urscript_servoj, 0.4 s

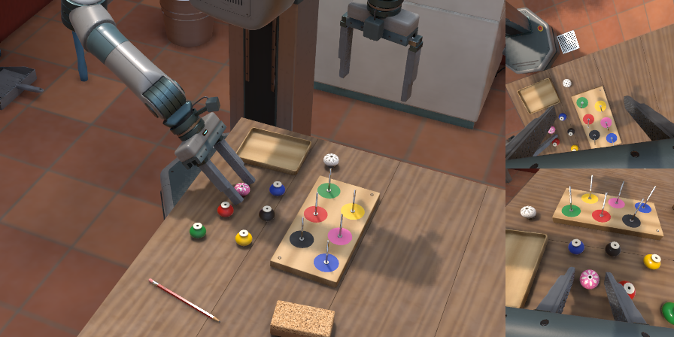R joints 88 -13 -101 65 -62 43 -38, 552 372 20, -15 65 -74, 98 22 0, 56. L joints 115 -3 75 108 61 97 70, 375 571 280, 0 0 -100, 0 100 0, 128. Torso joints 603. Camera 1645 1157 1250, -62 -43 -66, -57 82 0
servoj([1.5351, -0.2207, -1.7709, 1.1303, -1.0881, 0.7442, -0.6624]) # right
rq_move(143) # right
servoj([2.0046, -0.0561, 1.3044, 1.8866, 1.0686, 1.6896, 1.2217]) # left
rq_move(0) # left
set_torso([0.603])

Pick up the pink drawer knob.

servoj([1.5359, -0.2215, -1.7705, 1.1296, -1.0872, 0.7460, -0.6614]) # right
rq_move(217) # right
